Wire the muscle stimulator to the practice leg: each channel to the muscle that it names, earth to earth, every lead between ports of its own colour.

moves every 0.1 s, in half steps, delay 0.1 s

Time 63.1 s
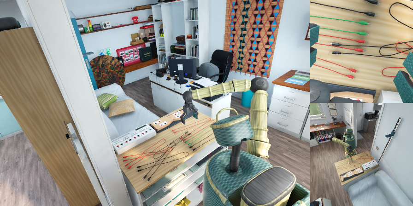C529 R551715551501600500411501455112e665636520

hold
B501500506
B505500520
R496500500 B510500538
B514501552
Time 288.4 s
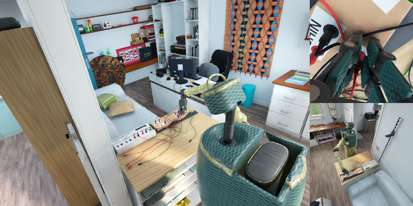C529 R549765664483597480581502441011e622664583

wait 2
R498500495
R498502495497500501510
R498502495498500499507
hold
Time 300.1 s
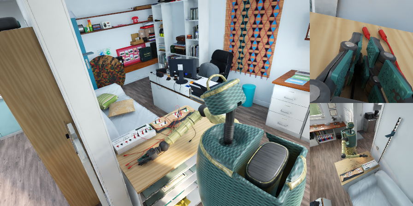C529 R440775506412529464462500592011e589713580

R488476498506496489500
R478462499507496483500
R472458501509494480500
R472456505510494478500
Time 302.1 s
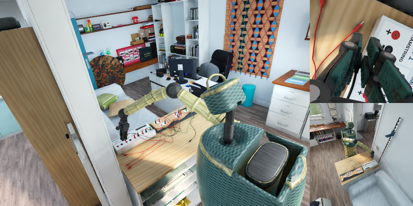C529 R406737547485598486435501576011e523630529

R498508574525490475500
R507516575526490473500
R511524570526490473500
R517538557526490473500
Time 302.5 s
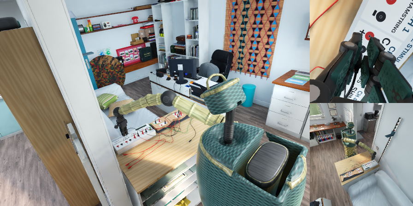C529 R406737563505600503430501571011e512641522

R517544539525490475500
R513540518519492483500
R506530506512494491500
R504518500
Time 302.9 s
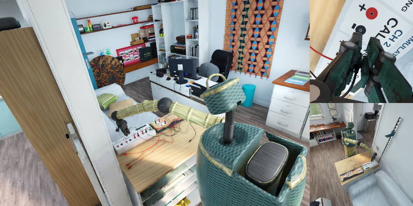C529 R409744570519596519426501567011e505651517

hold
R502502501501500498500
R501502498
hold
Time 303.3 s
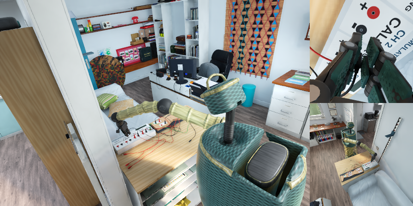C529 R409746570520596521425501566011e504653515

hold
hold
hold
hold
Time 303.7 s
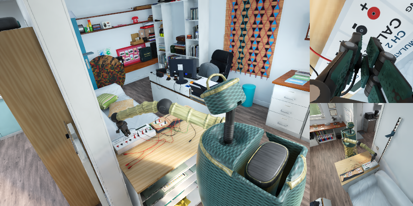C529 R409746570520596521425501566011e504653515

R502500501
hold
R500504496
R494516483501500498500
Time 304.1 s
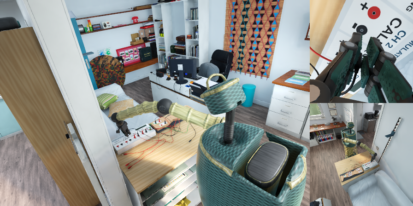C529 R409746570520596521425501566011e504653515

R490528476
R491536484503500499500e491526500
R496536495e495524504
R502528501
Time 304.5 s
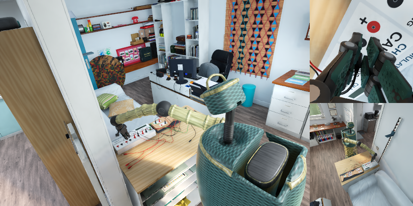C529 R407752566521595522425501567011e502656514

R500512500
R500502500
R500500500
hold
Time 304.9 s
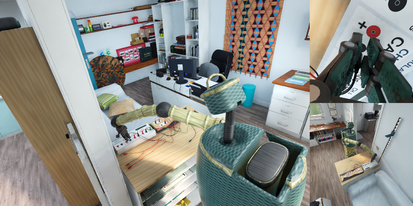C529 R408755567521595522425501566011e502659514

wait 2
R500500500
R500502500
R502506501
R502508501
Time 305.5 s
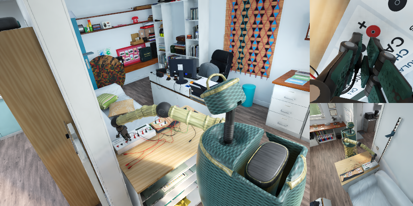C529 R408755567521595522425501566011e501659514

R502510501497500501500
R500510500496500503500
R500508500
hold
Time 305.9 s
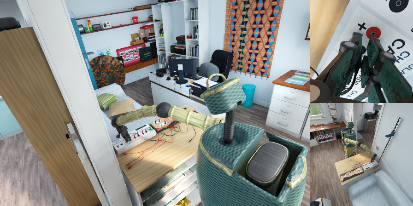C529 R408757567520596521425501567011e502660515

hold
R500526500496500503500
R500544500495500504500
R500544500
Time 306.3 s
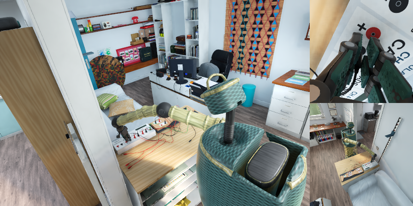C529 R408758567520596521425501567011e502661516

R500540500
hold
R500530500
R500514500
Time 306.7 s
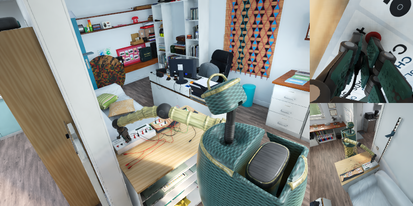C529 R408760567519596521425500567011e501662516

R496504503501500498500
hold
hold
hold
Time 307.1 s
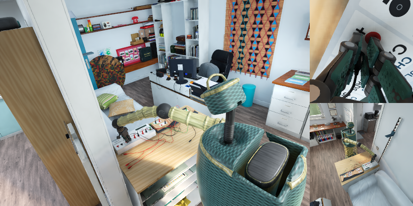C529 R408760567520596519426502567011e501663516

hold
R503496499499498502500
R506490494498496504500
R506488494498498504500
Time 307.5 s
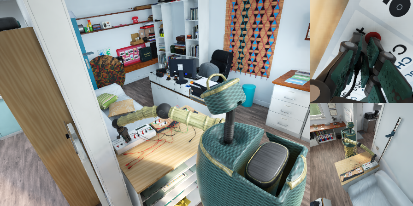C529 R408760567519596520425501567011e502661516

hold
hold
R503490495499502497513
hold
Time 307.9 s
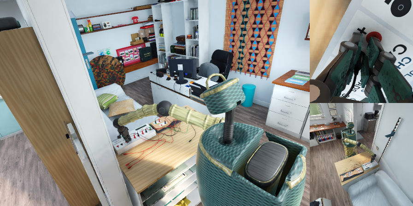C529 R408760567516597519424500565011e503658517

R503488495
R501496498501500498500
hold
hold
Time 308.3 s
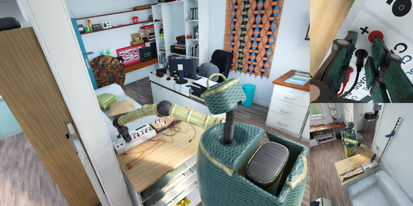C529 R408758566517597519425500566024e503657516

hold
hold
hold
R500500500
hold
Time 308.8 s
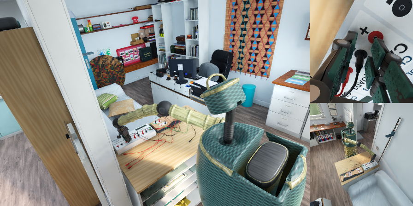C529 R408759566518597519425501566024e503658516

R500498500
R498498499
hold
hold
hold
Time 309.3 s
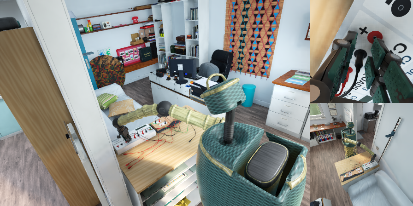C529 R408758566518597519425501566024e503658516

R499488497
R498474492497500501500
R494454483491502509500
R493442476481502517520
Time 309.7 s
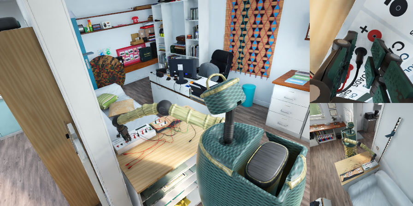C529 R408755565517597518425501566024e503656516

R493438467476504523500
R496446457473504524500
R497458448473504524500e553444545
R496470441472504526500
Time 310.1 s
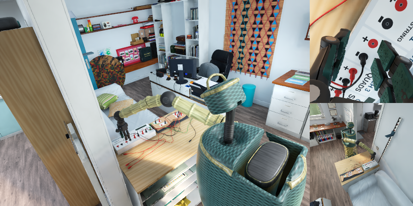C529 R406743557501600501426500568044e511642521

R500480438472502526500
R503490436472502526500
R503498436472504526500
R505506437472504526500
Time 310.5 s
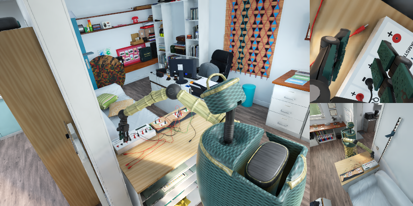C529 R406740544482597482428499569044e522633530

R506510439471504527500
R508514440471504527500
R508520440474504527500
R507524442474504527500e553558575
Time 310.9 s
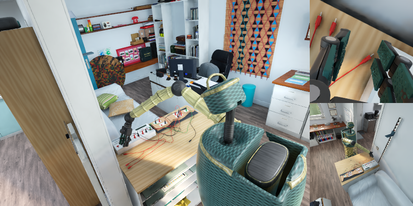C529 R408742531463586465430499572044e533634542

R508528445473502528500e555576578
R510532448473502528500e552592576
R509536450474504527500
R508542452474504527500
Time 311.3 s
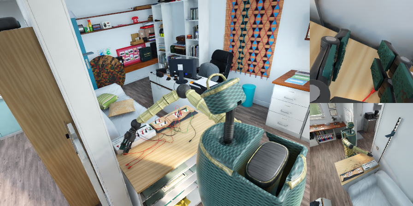C529 R409749519447569451432499573044e543647557

R508548456473504528500
R508552465476504528500
R508552477476504528500
R508548486477504526500e552664526
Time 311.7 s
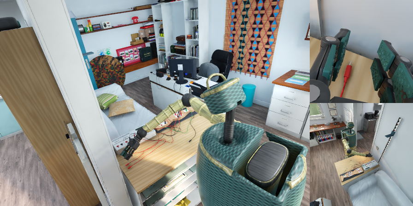C529 R410758510434548443434499575044e553675569

R507540495481504522500e545630513
R504526500487502516500e532598504
R502516501492502510500e516558500
hold
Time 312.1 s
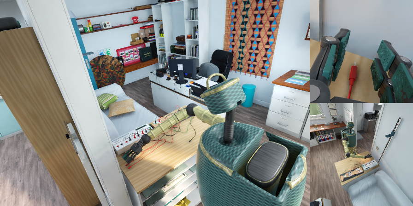C529 R412766509427532439436499577044e562703573

R501502498499500502500
R501500498
R501500498500500500480
R500510500500498500500
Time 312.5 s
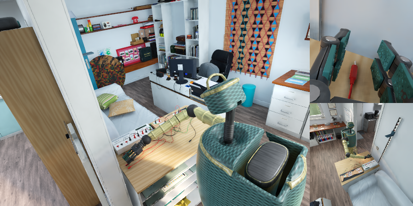C529 R412766509427530439436499577044e563706573

R504526502499496502500
R504534502
R501534503
R500524500
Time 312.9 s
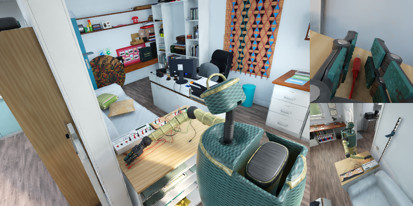C529 R412772509428530438435499576024e563710572

R499518497
R498510499
R500504500
hold
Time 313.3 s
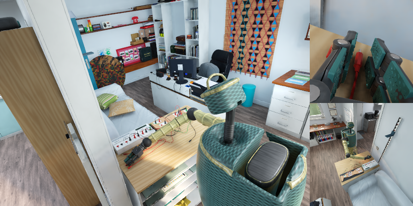C529 R412775509428529438434499576024e562713571

R500504500500500500476
hold
hold
hold
